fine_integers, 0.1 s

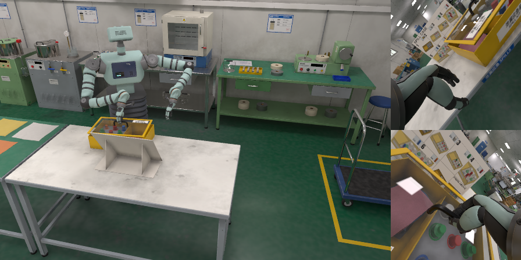R 409 -97 167, 0 0 -100, 80 -60 0, 0, tips 13 37 102, 18 42 104, 7 42 103. L 387 278 141, 0 0 -100, -78 62 0, 40, tips 12 -13 104, 18 -66 105, 3 -66 105. Base. Camera 2422 -199 1232, -82 28 -50, 32 95 1
40946,-9700,16744,28052,14133,16,0,1270,3688,10239,1768,4211,10383,655,4179,10293,38709,27812,14122,-13665,28286,-54,3976,1246,-1341,10412,1798,-6571,10507,342,-6583,10492,0,0,0

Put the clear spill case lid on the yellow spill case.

40928,-9610,16786,28110,14010,-6,0,1780,6494,8537,1557,1951,8994,433,3361,9861,38687,27811,14132,-13662,28278,-37,4000,1256,-1316,10412,1795,-6578,10504,346,-6590,10488,6,4,1
